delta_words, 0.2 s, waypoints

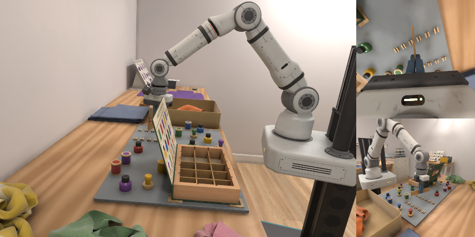R -67 314 979, -1 100 0, -92 -1 38, 2. Camera 402, 2 29 96, 100 -7 0

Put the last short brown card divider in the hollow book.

R right 39 up 5 near 21 tipnear 1 cw 9 tipright 1 close 2
